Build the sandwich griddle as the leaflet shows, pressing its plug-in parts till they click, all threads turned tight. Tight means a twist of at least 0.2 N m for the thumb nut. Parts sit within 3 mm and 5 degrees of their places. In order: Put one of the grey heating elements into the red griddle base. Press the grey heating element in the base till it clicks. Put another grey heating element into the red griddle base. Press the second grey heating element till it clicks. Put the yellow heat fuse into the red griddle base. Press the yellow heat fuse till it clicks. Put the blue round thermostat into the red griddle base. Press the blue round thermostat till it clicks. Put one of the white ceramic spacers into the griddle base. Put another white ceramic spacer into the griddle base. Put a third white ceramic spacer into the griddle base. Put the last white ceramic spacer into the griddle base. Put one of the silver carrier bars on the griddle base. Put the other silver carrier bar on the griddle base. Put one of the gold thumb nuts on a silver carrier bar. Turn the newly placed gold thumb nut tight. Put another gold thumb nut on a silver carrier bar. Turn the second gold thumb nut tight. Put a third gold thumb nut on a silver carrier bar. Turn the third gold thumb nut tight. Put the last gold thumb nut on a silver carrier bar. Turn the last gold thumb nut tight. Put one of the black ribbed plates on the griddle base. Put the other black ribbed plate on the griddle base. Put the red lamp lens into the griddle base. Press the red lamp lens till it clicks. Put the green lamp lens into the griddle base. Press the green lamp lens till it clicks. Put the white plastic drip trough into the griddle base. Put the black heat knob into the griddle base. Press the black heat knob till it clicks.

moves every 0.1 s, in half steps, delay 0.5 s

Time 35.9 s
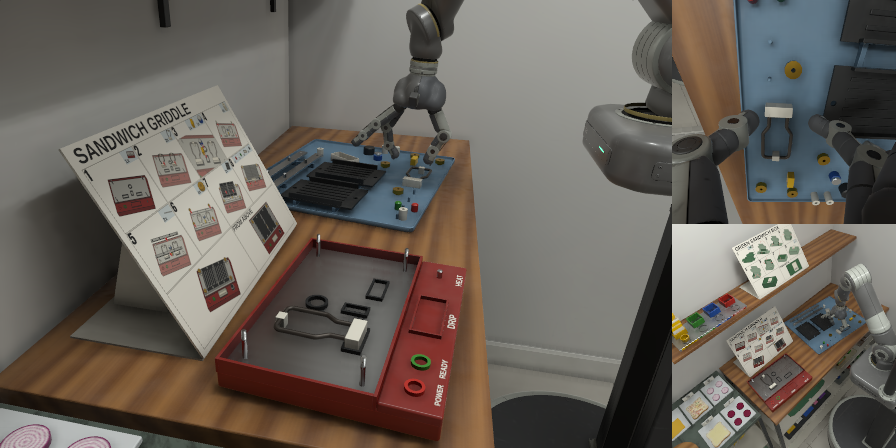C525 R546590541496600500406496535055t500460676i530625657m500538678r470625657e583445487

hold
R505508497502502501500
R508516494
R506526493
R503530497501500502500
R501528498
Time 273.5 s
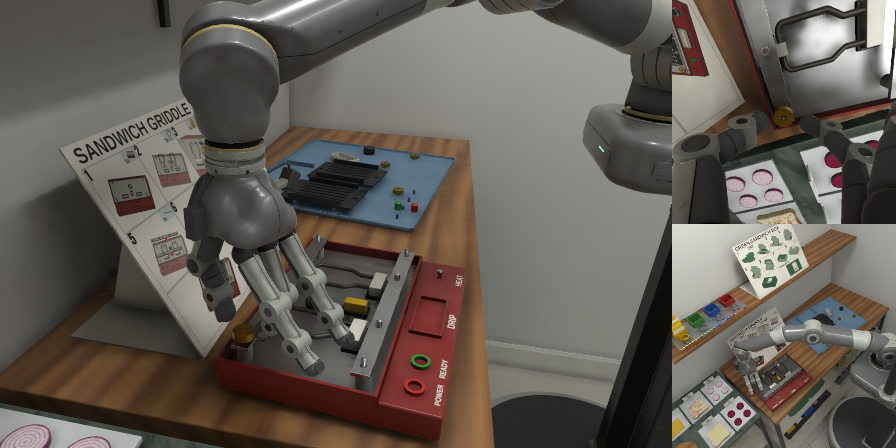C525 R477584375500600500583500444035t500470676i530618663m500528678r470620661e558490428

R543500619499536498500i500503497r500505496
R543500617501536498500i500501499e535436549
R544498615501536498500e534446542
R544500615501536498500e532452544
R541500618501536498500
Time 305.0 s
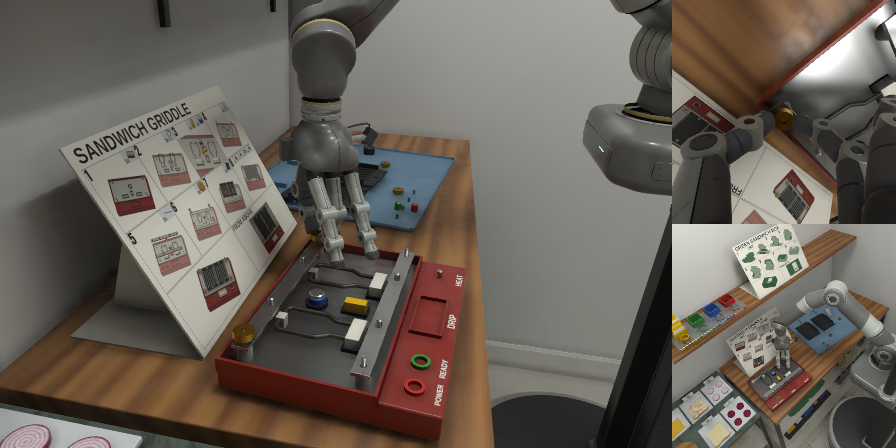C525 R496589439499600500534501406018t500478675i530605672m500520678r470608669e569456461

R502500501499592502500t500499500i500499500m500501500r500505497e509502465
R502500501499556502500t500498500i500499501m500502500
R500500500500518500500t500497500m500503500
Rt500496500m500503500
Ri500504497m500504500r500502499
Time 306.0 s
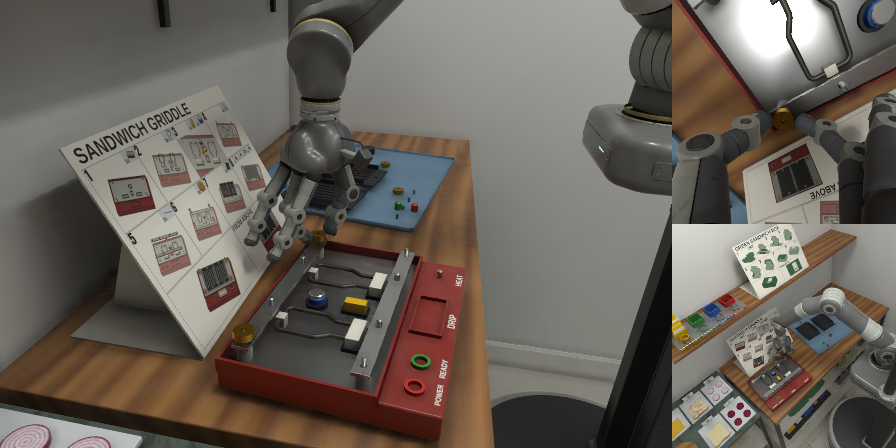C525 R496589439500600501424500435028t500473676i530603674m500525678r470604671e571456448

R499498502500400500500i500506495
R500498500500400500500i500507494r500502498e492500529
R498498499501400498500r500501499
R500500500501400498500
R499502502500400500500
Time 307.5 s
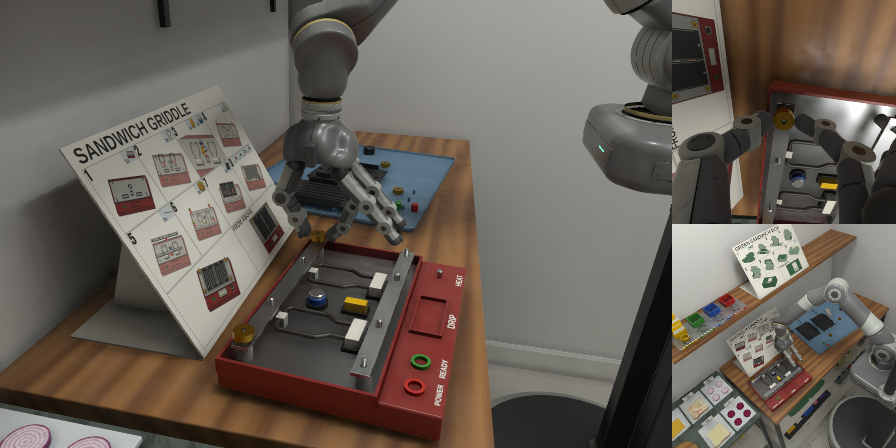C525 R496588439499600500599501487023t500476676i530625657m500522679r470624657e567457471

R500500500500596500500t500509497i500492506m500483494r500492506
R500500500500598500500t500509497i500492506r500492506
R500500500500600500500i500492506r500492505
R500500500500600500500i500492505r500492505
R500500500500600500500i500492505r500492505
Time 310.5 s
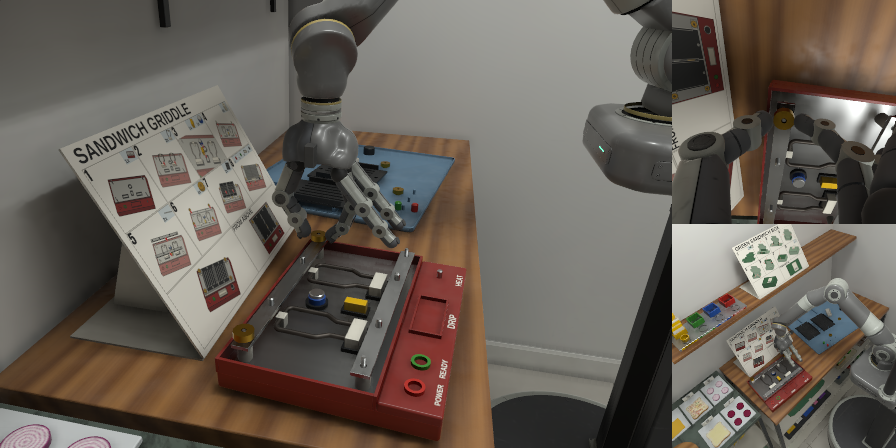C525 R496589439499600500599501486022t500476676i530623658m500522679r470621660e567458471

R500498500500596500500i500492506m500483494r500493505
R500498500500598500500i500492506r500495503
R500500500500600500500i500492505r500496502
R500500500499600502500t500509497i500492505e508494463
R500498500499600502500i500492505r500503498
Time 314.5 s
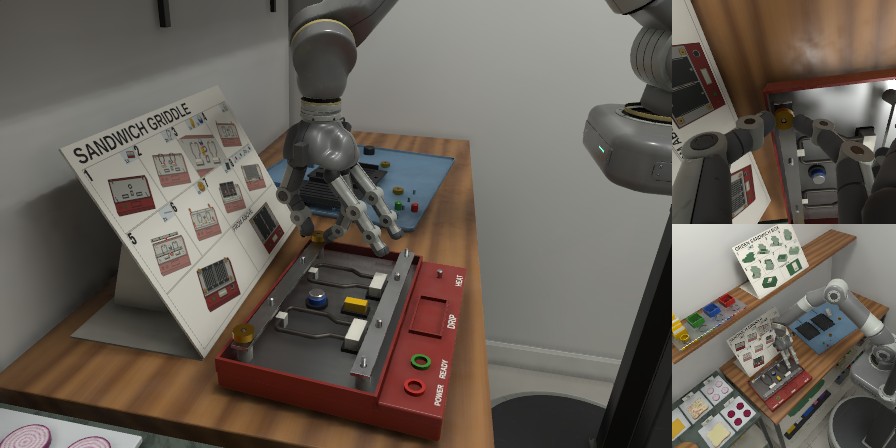C525 R496589439500600501573500432018t500478675i530616664m500519677r470616664e567457466

R502500501500598500500i500492505r500492505
R500500500500598500500t500507497i500495503m500489496r500495502
R500500500500600500500t500502499i500501499m500496499r500502499
R502500501500592500500t500499500i500505497m500501500r500506497
R502500501500558500500t500498500m500502500r500505497
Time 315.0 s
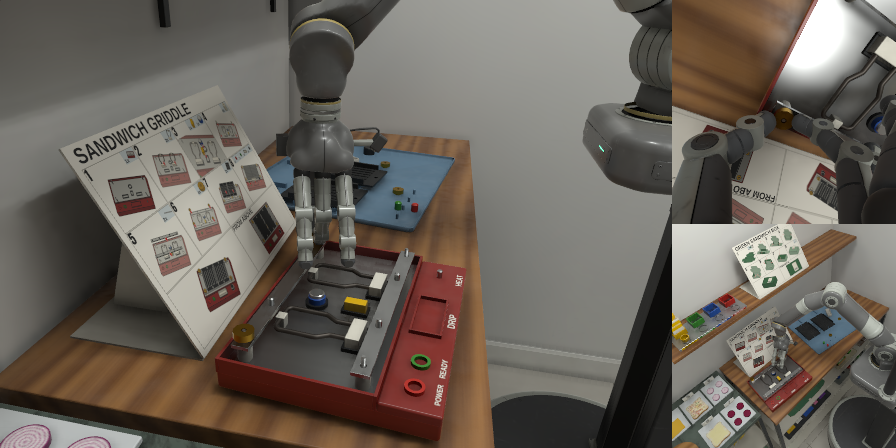C525 R496589439500600500486500401017t500479676i530604672m500519678r470604672e569455457

R500500500500514500500t500497500m500503500
R500500500500460500500t500496500m500504500
R500500500500418500500t500495500i500510494m500504500r500510494
R499500502500400500500i500514490m500503500r500514490e496498530
R499498502500398500500i500513490m500502500r500513490
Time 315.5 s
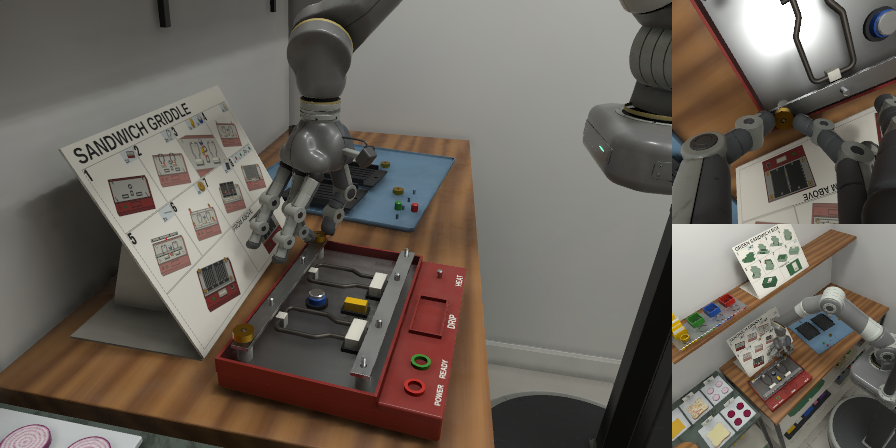C525 R496589439500600500424500435021t500477676i530605671m500521678r470605672e571456449

R501498498500400500500i500509492r500505496
R500498500500400500500i500506495r500506495
R499500502500400500500
R500502500500400500500r500505496
R500502500500400500500i500501499r500505496
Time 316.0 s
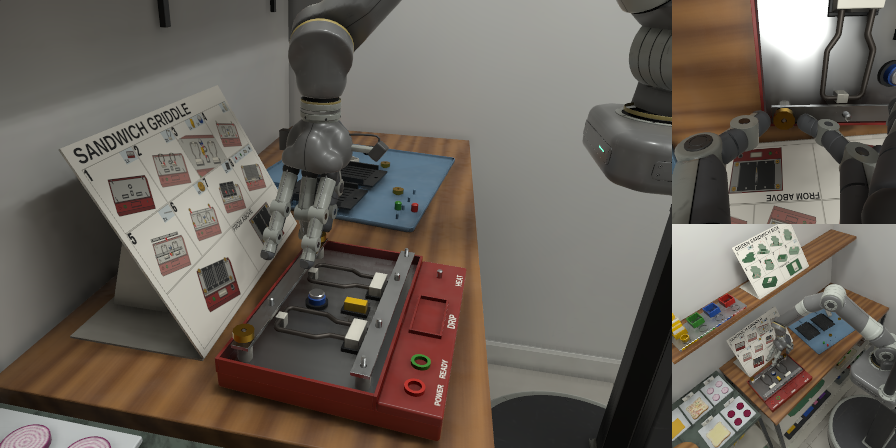C525 R496588439500600500493500400031t500472676i530619661m500526678r470616664e570456456

R500500500501400498500t500504500m500496500r500505496
R500500500501402498500t500505500m500495500e493506525
R500500500500408500500m500495500
R500500500500444500500t500505500m500495500
Rt500505500m500495500
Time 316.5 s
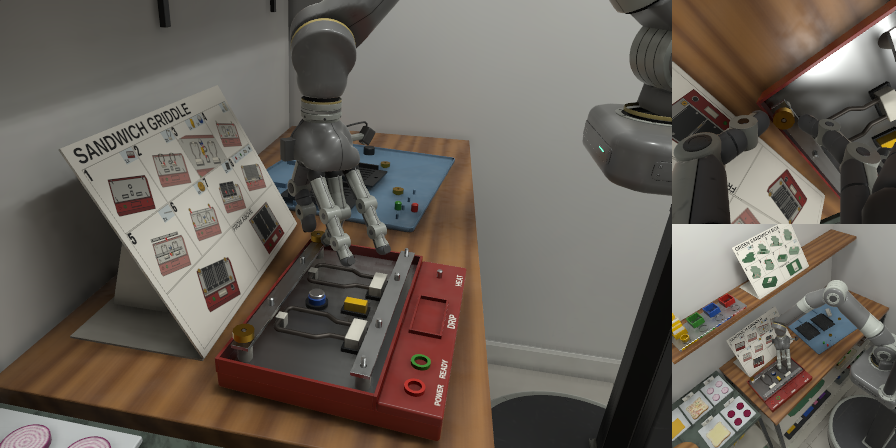C525 R496589439499600500572501431032t500471676i530624657m500526678r470622659e568456466

Rm500500499
R500502500500510500500t500503499i500498502m500493497r500499501
R502502501500544500500t500506497i500494505m500486495r500494505
R502500501500582500500t500509496i500493506m500482493r500493506
R500500500499598502500i500492506m500483494r500492506
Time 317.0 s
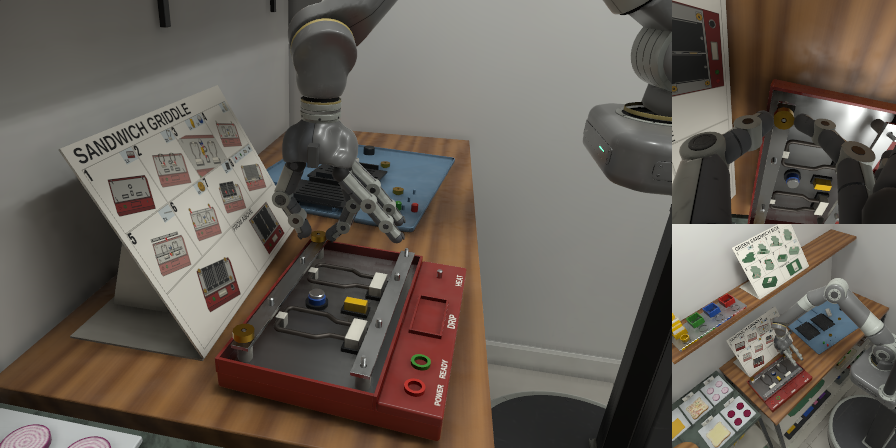C525 R496589439500600500599500487021t500477676i530625657m500522679r470625657e566458471

R500500500499600502500i500492506r500492506
R500500500500600500500t500509497i500492506r500492506
R500500500500598500500i500492505r500492505
R500500500500598500500i500492505r500492505e508496463
R500500500500600500500t500510497i500492505r500492505
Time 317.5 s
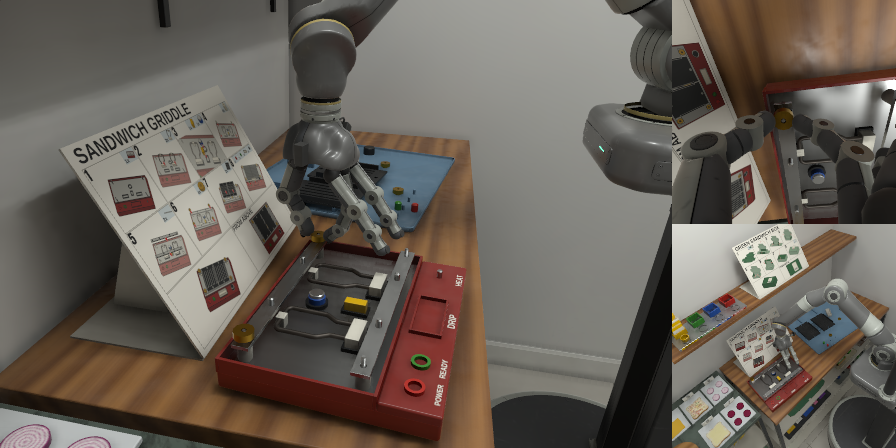C525 R496589439500600500579501439018t500478675i530618663m500519677r470618663e567457466

R500500500500600500500i500492505r500492505
R501500502500598500500t500507497i500495503m500489496r500495503
R502500501499598502500t500503499i500501499m500496499r500501499
R502500501499592502500t500499500i500505497m500501500r500505497
R500500500500556500500t500498500m500502500
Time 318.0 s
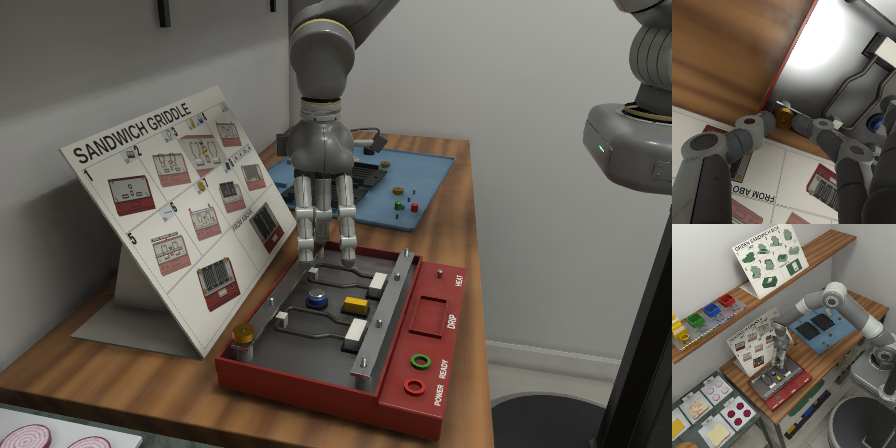C525 R496589439500600501496501400018t500478675i530605671m500519677r470606671e569456457

R500500500500520500500t500496500m500502500
Rt500495500m500503500
R500500500500498500500
Rt500498500i500505497m500503500r500505497
R499500502500492500500t500499500i500511492r500511492
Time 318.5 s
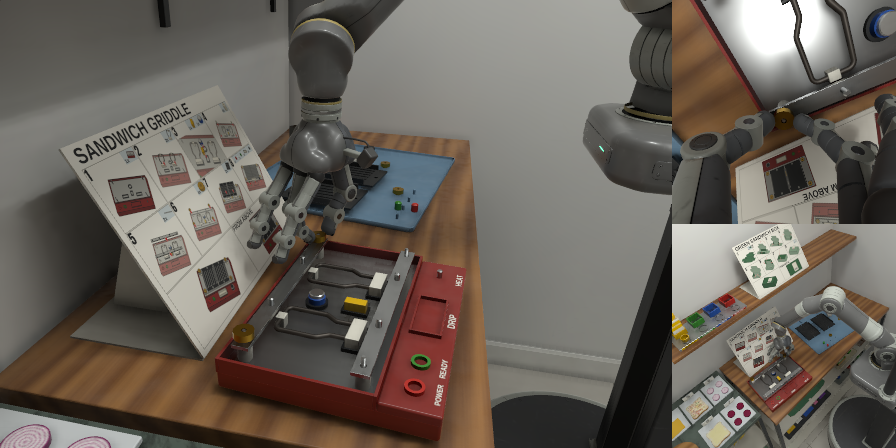C525 R496589439500600501424500434022t500477676i530605671m500522678r470605671e571456449

R501500502500456500500t500499500i500514490r500514490
R502500501500420500500i500512491m500501500r500512491e496498524
R500498500500404500500i500508494r500508494
R498498499500400500500i500504496r500504496
R500498500501400498500i500502498r500502498
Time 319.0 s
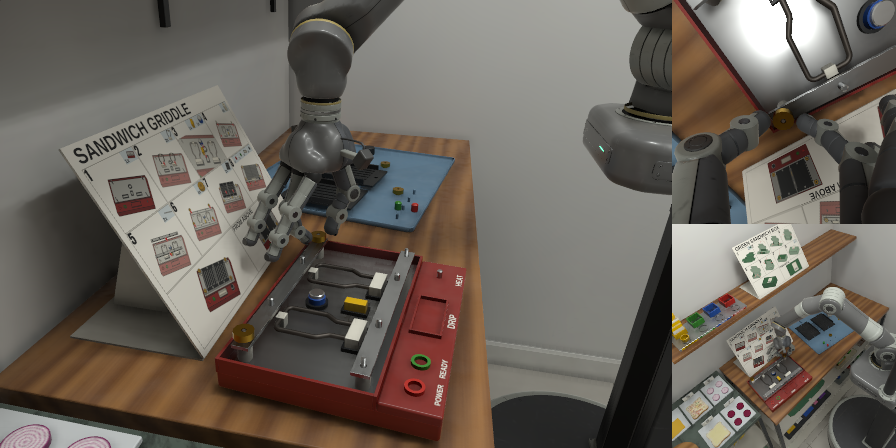C525 R496589439500600501425500434030t500472676i530611668m500525678r470611668e571456449

R500498500501400498500i500502499r500502498
R500500500500400500500r500505496
R500502500500400500500
R500502500500400500500r500502498e493506527
R500500500500400500500t500504500m500496500
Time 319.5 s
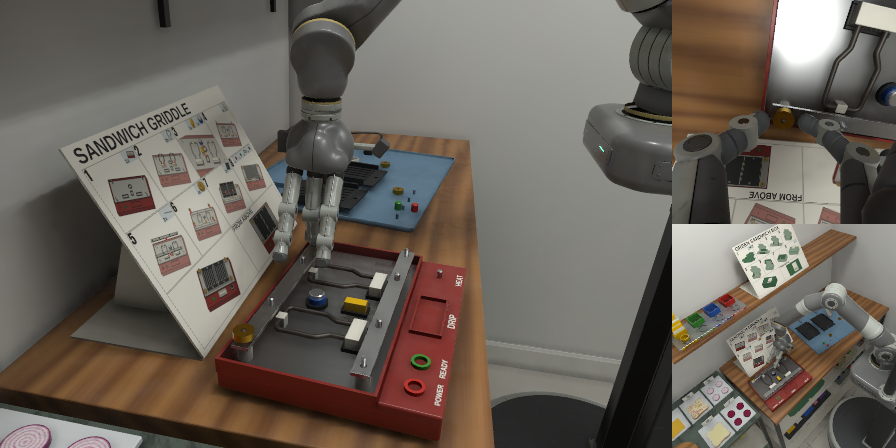C525 R496588439500600500503500400031t500472676i530623658m500526678r470621660e569455458

R502500501500400500500m500495500
R500500500500408500500t500504500m500495500
R500500500500446500500t500504500m500495500
Rt500504500m500499500
R500500500t500501500
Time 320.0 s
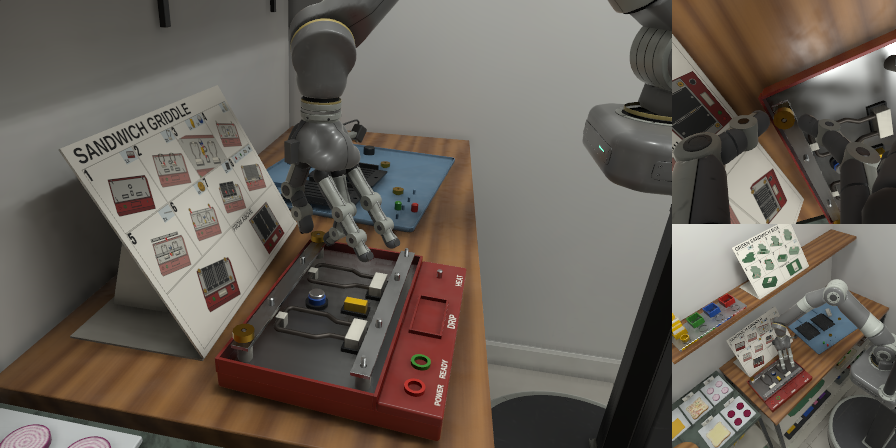C525 R496589439499600500584501446030t500472676i530625657m500526678r470624657e567457467

R499502502500510500500t500503499i500498501m500493498r500499501
R500502500500544500500t500507497i500493506m500486495r500494505
R500500500500580500500t500510496i500493506m500482493r500493506
R500500500500598500500i500492506r500492506
R499500502500600500500i500492506r500492506
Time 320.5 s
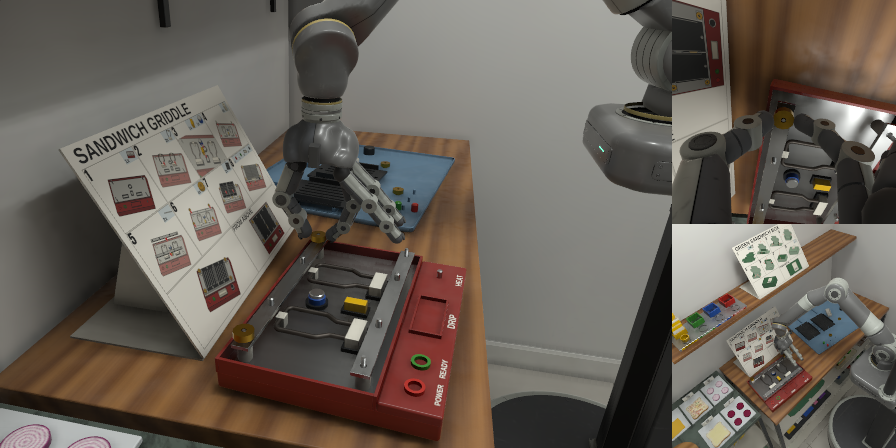C525 R496589439499600500599501487022t500476676i530625657m500522679r470624657e567458471

R499500502500600500500i500492506m500484494r500492506e508494463
R500500500500600500500i500492505r500492505
R500500500500598500500i500492505r500492505
R501500502500598500500i500492505r500492505
R502500501500600500500i500492505r500492505
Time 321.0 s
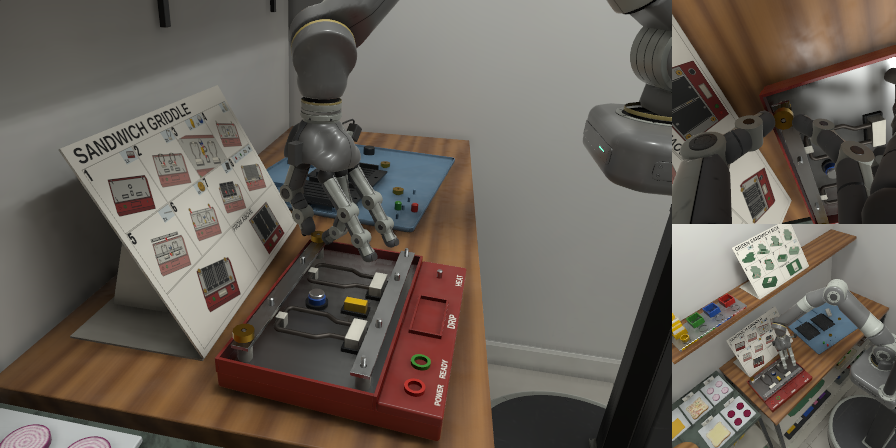C525 R496589439500600500566501425019t500478675i530614665m500520678r470615665e568456465

R502500501500600500500t500507498i500495503m500488496r500495503
R499502502499598502500t500501500i500501499m500497499r500501499e508500461
R499502502499592502500t500498501i500505497m500502501r500505497
R502502501500558500500t500496500m500504500
R502504501501514498500t500495500m500505500
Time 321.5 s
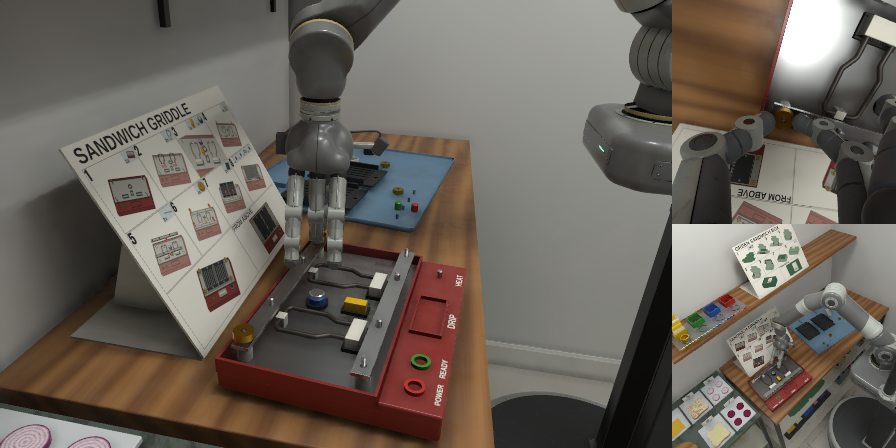C525 R496588439500600500468500405016t500479674i530601674m500518677r470602673e570456456

R500502500500460500500t500495500m500505500
R500500500500418500500t500497500
R501498502500402500500i500508495m500503500r500508495
R500498500500398500500t500499500i500514491r500513491
R500500500500398500500t500498501i500514490r500514490
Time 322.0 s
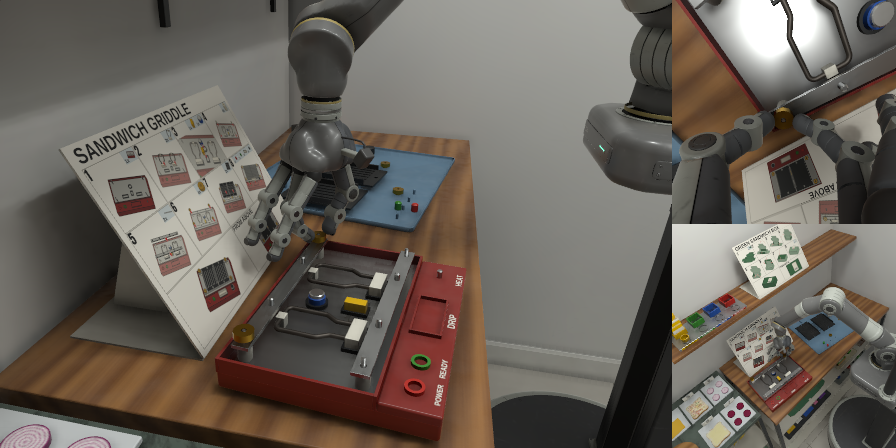C525 R496589439500600501424500435023t500476675i530605671m500522677r470605671e571456449

R500500500500400500500i500510492r500510492
R500500500501400498500i500506494r500506494
R500500500501400498500i500504496r500503497e493506525
R500500500500400500500r500503497
R500500500500400500500t500504500i500502498m500497500r500505495
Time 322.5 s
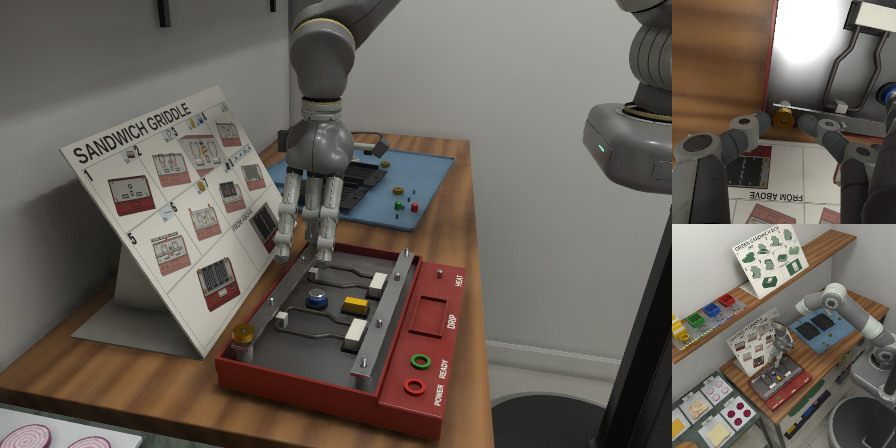C525 R496589439499600500503500400030t500473675i530617663m500526678r470617663e569455458

R499500502500400500500t500505500m500491500
R500502500500408500500t500505500m500496500
R501502498500444500500t500505500m500496500
R500500500t500505500m500501500
Rt500502499i500500501m500496499r500505496
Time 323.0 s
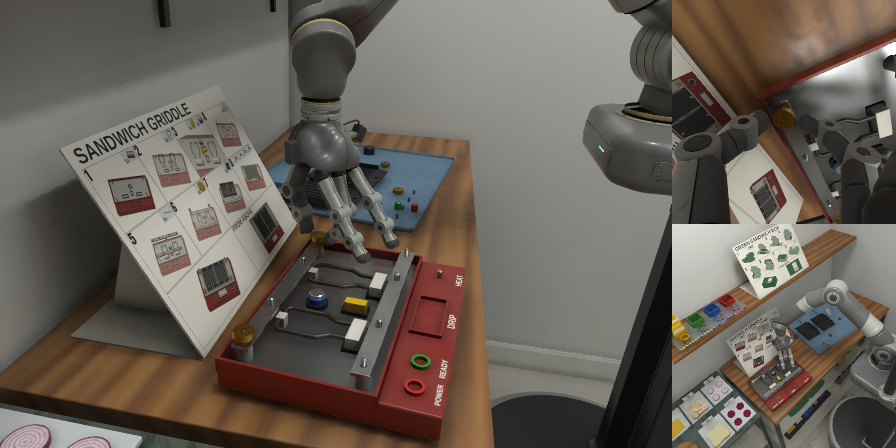C525 R496589439500600500589501454028t500473676i530624657m500525678r470620661e567457467

R500500500500510500500t500505498i500498502m500489497r500502498
R502500501500546500500t500508496i500493506m500483494r500498502
R500500500500582500500t500509496i500493506r500493505
R500500500500598500500t500510496i500492506m500484494r500493506
R499500502500600500500i500492506r500493505
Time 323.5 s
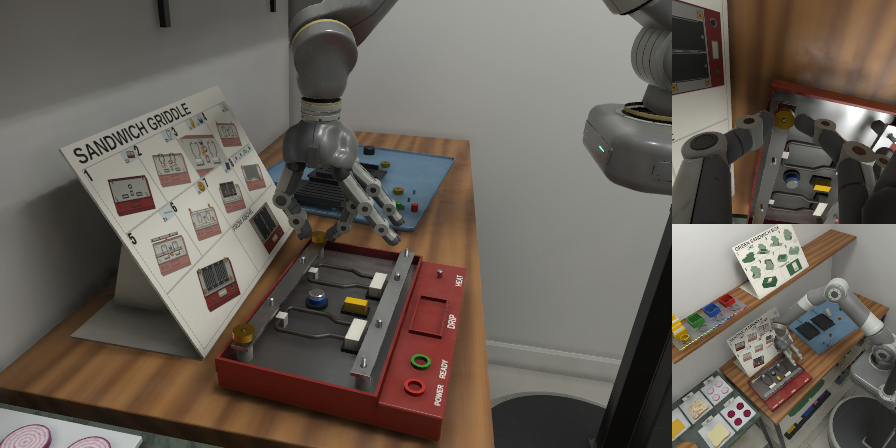C525 R496589439499600500599501487022t500477676i530625656m500522678r470620661e566458471

R499500502500600500500t500510497i500492506r500492505e508494463
R500502500500600500500t500506499i500492505m500490497r500493504
R500504500500600500500t500501500i500492505m500495499r500497502
R499506502500600500500
R501508502500600500500i500501500r500502499
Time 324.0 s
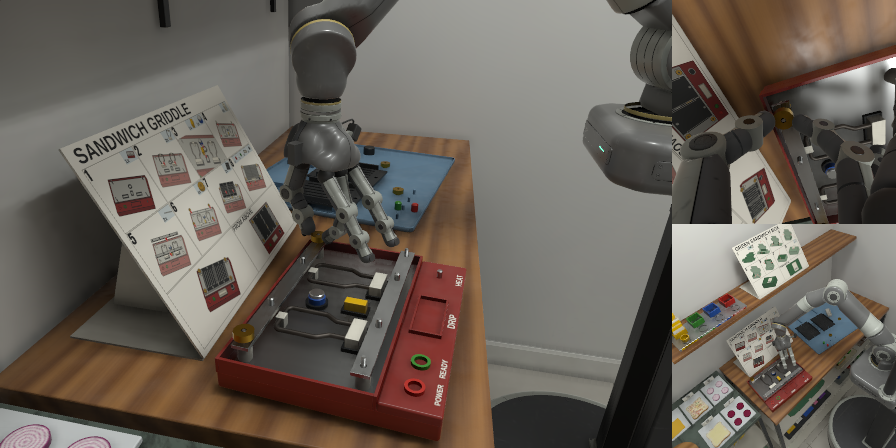C525 R496589439500600500566500425016t500479675i530615665m500518677r470612667e568456465

R501508502500600500500i500503498m500497499r500502498
R501508502500600500500t500498500i500507496m500501500r500506496
R501508502500592500500t500494501i500512491m500507501r500512491
R501506502500556500500t500491501i500514489m500511502r500515489
R499506502t500491502i500511491m500510503r500512491
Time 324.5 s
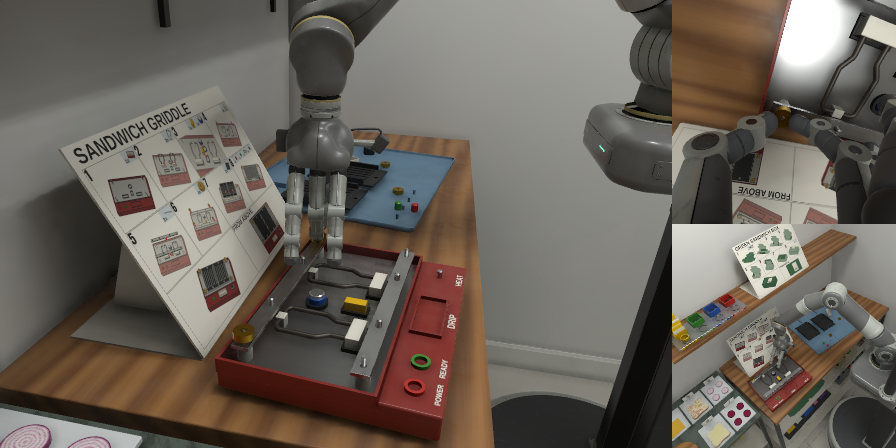C525 R496588439500600500468500405011t500481674i530607670m500515676r470607670e570455456

R500504500500502500500m500508502
R500500500t500497501m500503501
R500500500500492500500i500501499m500500499r500501499
R500500500501454498500m500499500e498500508
R502500501501414498500
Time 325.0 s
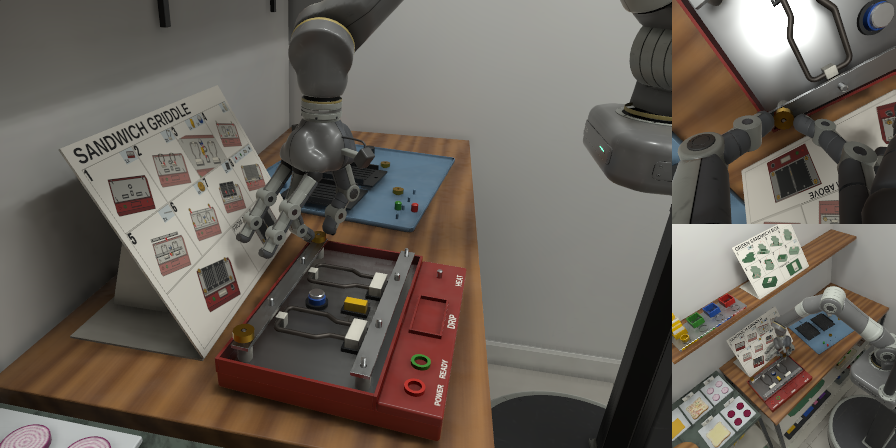C525 R496589439499600500424500435027t500474675i530622659m500525678r470623659e571456450

R502498501500396500500
R499498502500396500500
R499498502500396500500
R500500500500394500500
R500500500500394500500
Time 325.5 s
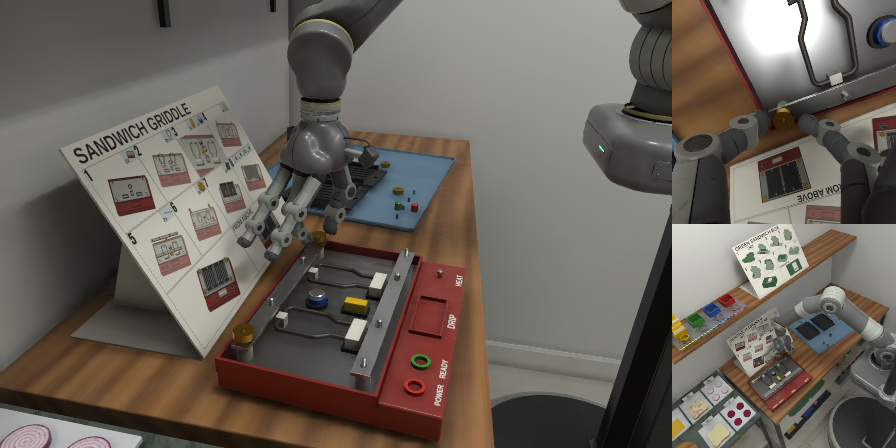C525 R496589439500600500450500414032t500471676i530625657m500527678r470623658e570456452

R500500500500396500500
R500500500500396500500e493506527
R500502500500396500500
R500502500500394500500
R499502502500402500500t500499500m500501500
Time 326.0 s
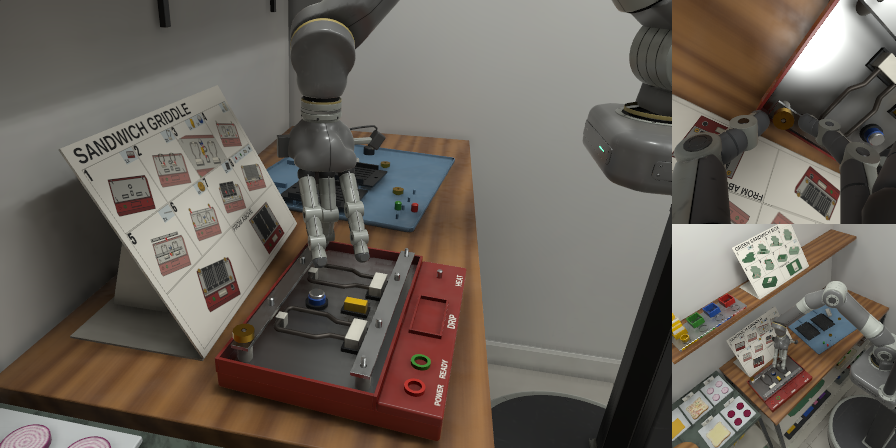C525 R496589439500600500547500412032t500471676i530625657m500527678r470623658e568456463

R500504500500440500500
R501508498
hold
R499502502
R499500502
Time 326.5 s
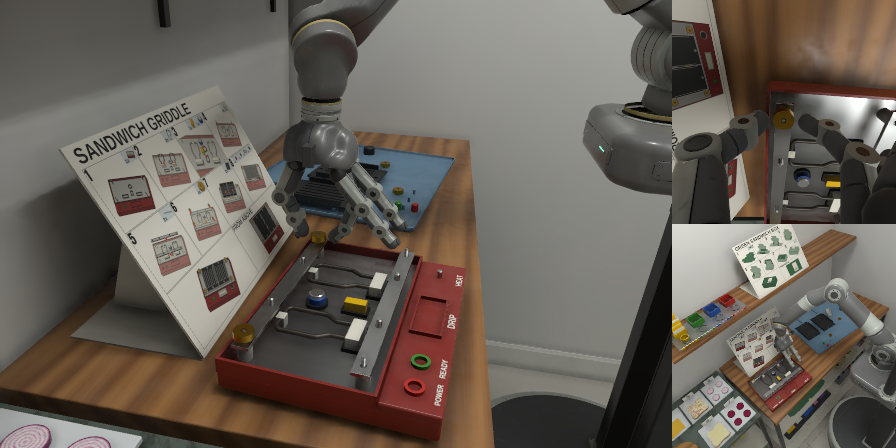C525 R496589439499600500600501491032t500471676i530625657m500527678r470623658e566458472

hold
Rt500505500m500495500
Rt500506500m500494500
Rm500494500
Rt500506500m500494500
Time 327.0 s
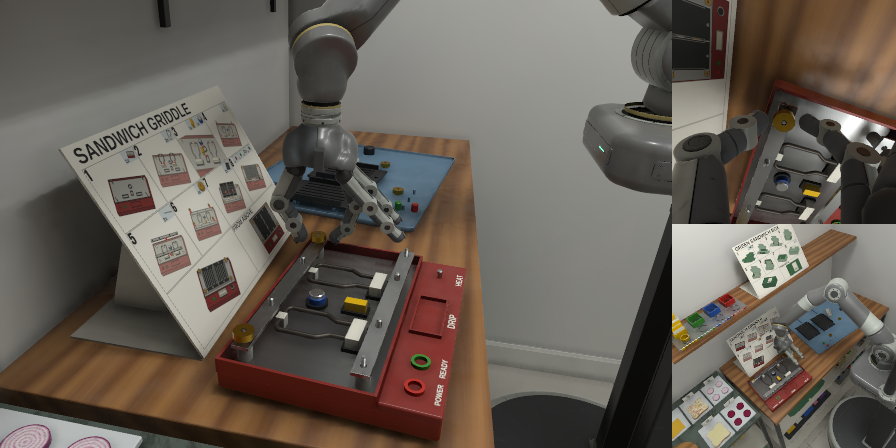C525 R496590439499600500600501500034t500470676i530625657m500528679r470623658e566459473

Rt500506498i500499501m500490497r500501499
Rt500516493i500494505m500474488r500498502
R500500500500502500500t500524489i500493506m500462480r500494505
R500500500500522500500t500521491i500492506m500467484r500491507
R499498502500542500500t500521491i500492506m500467484r500491507
R499498502500550500500i500492506r500494504
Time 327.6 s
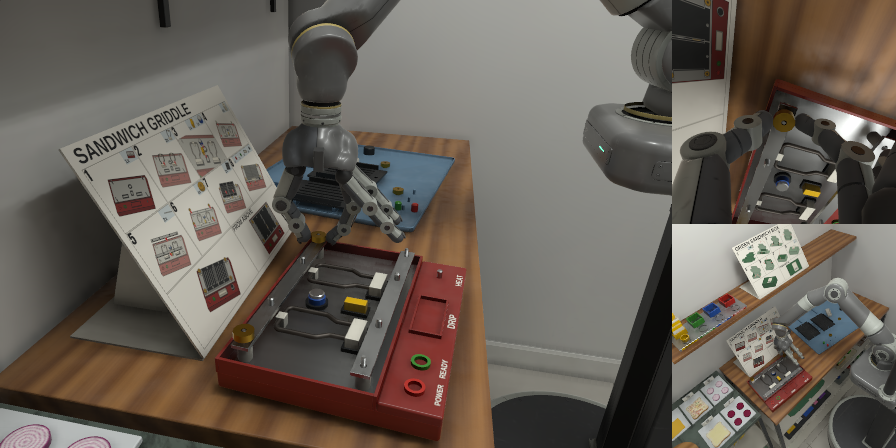C525 R496590439499600500600501499022t500476676i530625657m500522679r470623659e566459472

R501498502500552500500i500492505m500469485r500497502
R501498502500554500500t500520492i500492505
R500498500500550500500t500519492i500492505m500470486
R500498500500530500500i500492505
Ri500492505m500471487
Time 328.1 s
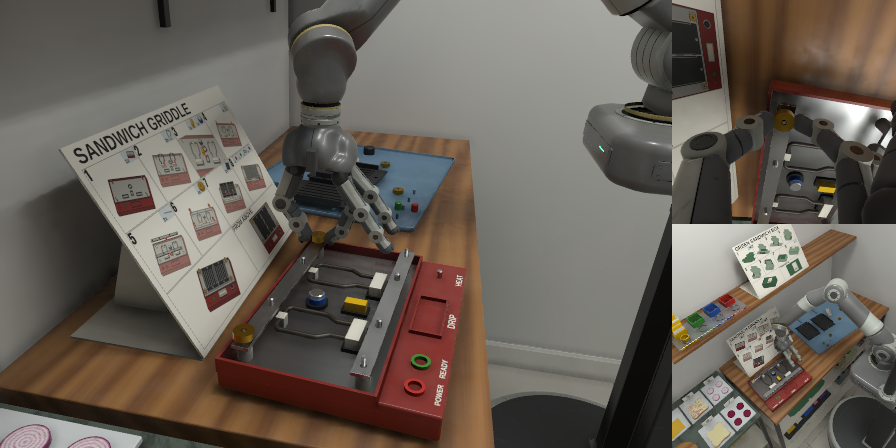C525 R496590439500600500597500474018t500478675i530613666m500519678r470609669e566458470

Rt500518493i500493503
Ri500496502
Ri500497501m500472487r500502499
hold
hold
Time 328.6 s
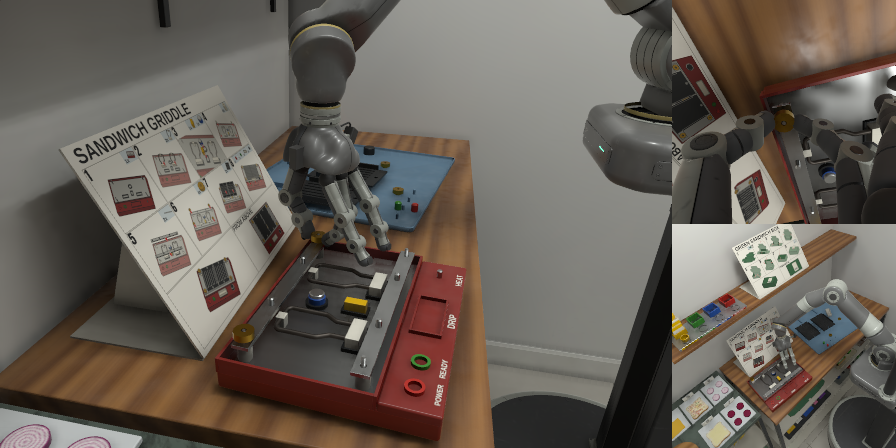C525 R496590439500600500583500444017t500479675i530601674m500519678r470606672e566458467

hold
hold
Rt500509497m500485495
Rt500499500m500499500
Rt500499500m500501500
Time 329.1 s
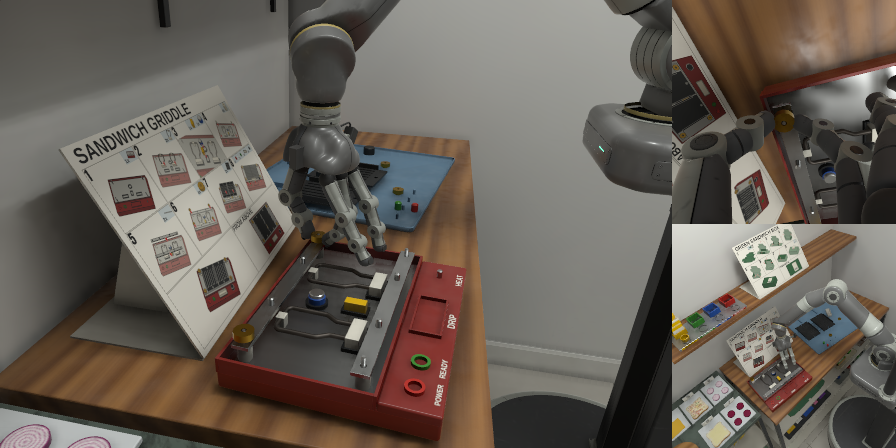C525 R496590439500600500583500444018t500478675i530595676m500520678r470607671e566458468

R502498501t500498500m500502500
Rt500497500m500503500
Rt500494500i500508496m500506500r500505497
Rt500493500i500517491r500509494
Rt500496500i500517490r500507495
Ri500516489r500506495
Ri500513490m500501500r500507494
R500500500500496500500i500510492r500505496
R500498500500490500500i500506495r500507495
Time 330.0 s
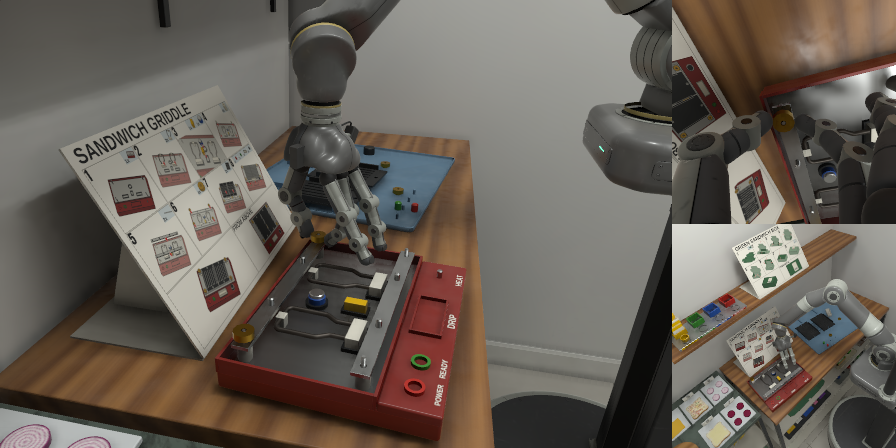C525 R496590439500600500583500444029t500473676i530600674m500525678r470610669e567457468

R500498500500482500500
R500498500500474500500r500505496
R499498502500470500500i500501499r500505496
R499498502500470500500
R500498500500470500500
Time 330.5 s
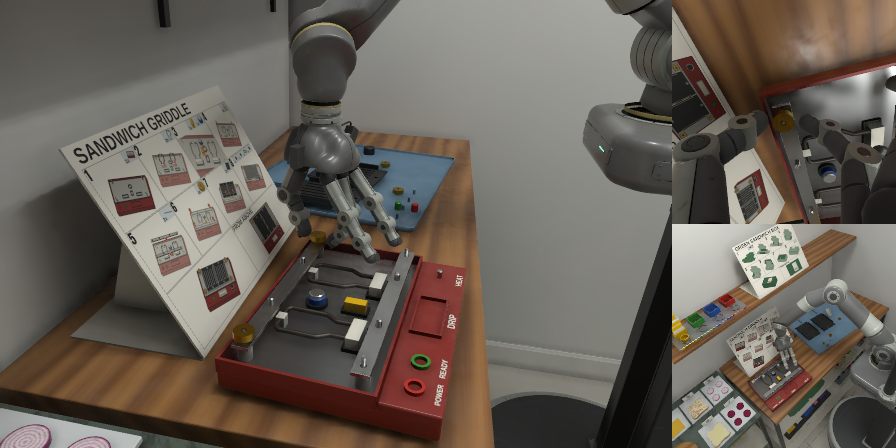C525 R496590439500600500584500446034t500470676i530622659m500528678r470618663e567457468

R500498500500470500500r500502498
R500498500500472500500
R499498502500472500500
R500498500500472500500
R501498498500478500500
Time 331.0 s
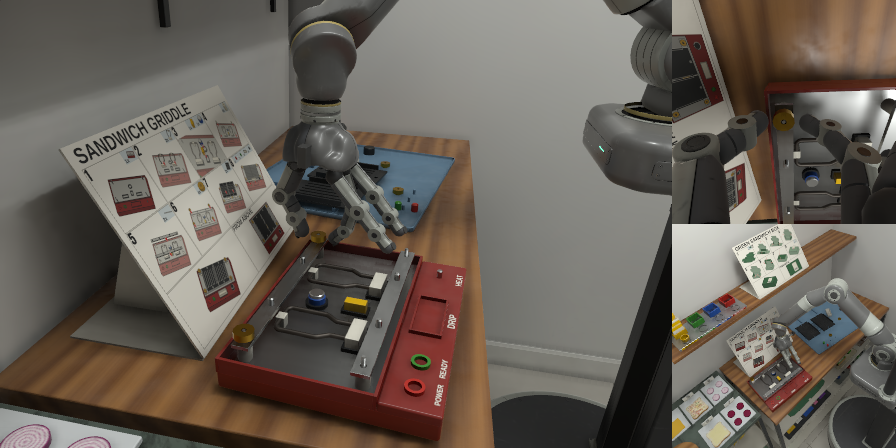C525 R496589439500600500595500469035t500470676i530624657m500528678r470623659e566458471

R502500501500486500500
R502506501
R500508500e498502491
hold
hold
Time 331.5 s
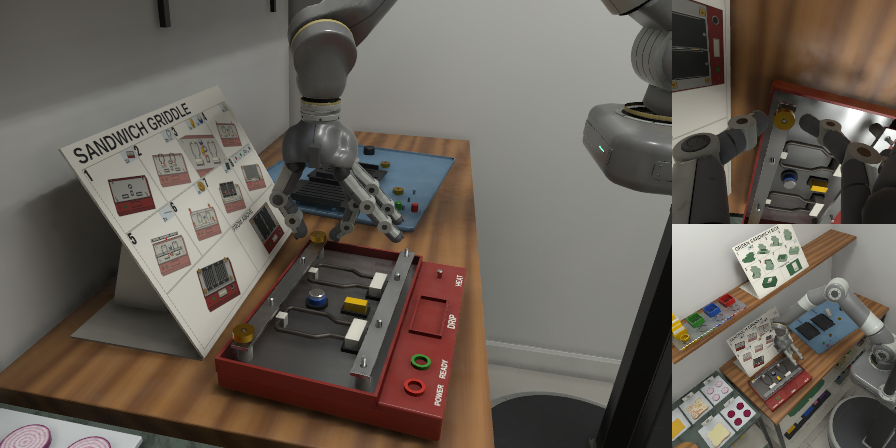C525 R496589439500600500600500496035t500470676i530624657m500528678r470623659e566458473

hold
hold
Rt500508500m500494500r500502498
Rt500510500
Rt500505500m500494500
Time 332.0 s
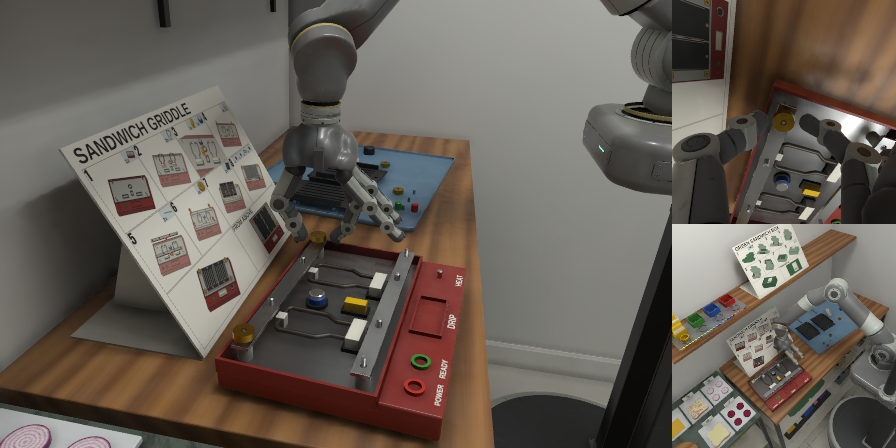C525 R496590439500600500600500500035t500470676i530624657m500528678r470623659e566459472

Rt500505500m500494500
Rt500506498i500498502m500489496r500501499
Rt500514495i500493506m500478491r500498502
Rt500517493i500493506m500474488r500494505
Ri500492506r500492506
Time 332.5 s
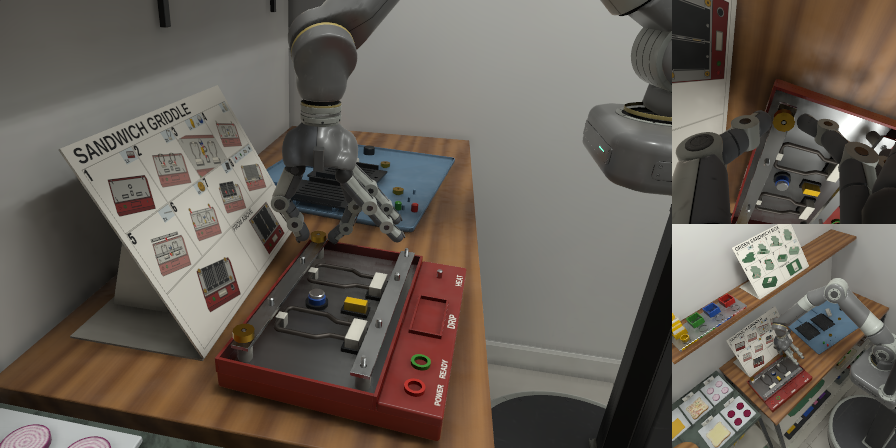C525 R496590439500600500600500500023t500476676i530624657m500523678r470622659e566458472

R500500500500512500500t500518493i500492506m500474488r500492506
R500500500500532500500t500519491i500492506m500471486r500494504
R500498500500546500500i500492505r500498501
R500498500500552500500t500519492i500492505
R500498500500552500500t500520491i500492505m500469485r500503498
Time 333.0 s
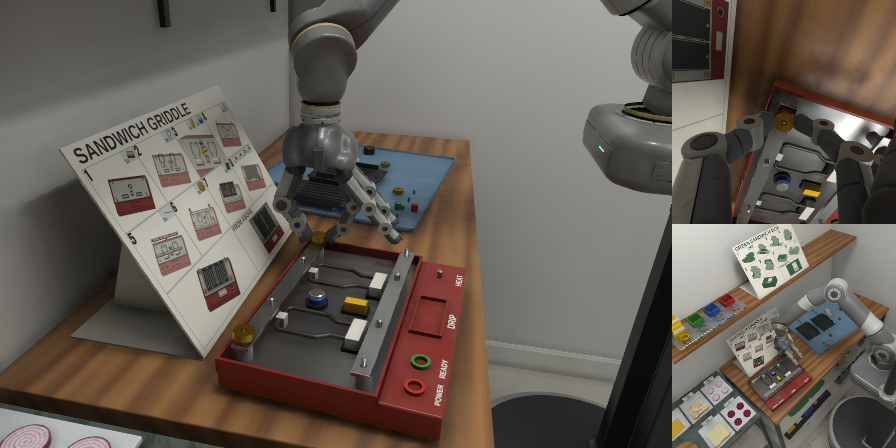C525 R496590439500600500600500500018t500478675i530617663m500520678r470615665e566459472

R502498501499552502500t500522491i500492505m500467484
R502498501499542502500i500493504m500467483r500504497
Rt500522490i500496502m500466483
Rm500468484
hold
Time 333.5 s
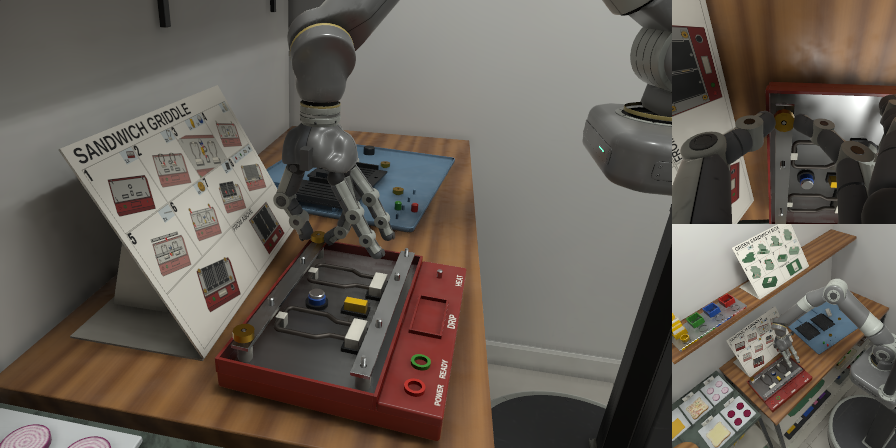C525 R496590439500600500592500461019t500478675i530605671m500520678r470604673e566458469

Ri500498500
Rt500512496i500499500m500483494r500503498
Rt500499500i500501500m500499500r500501500
Rt500498500m500501500
R503500505t500498500m500502500
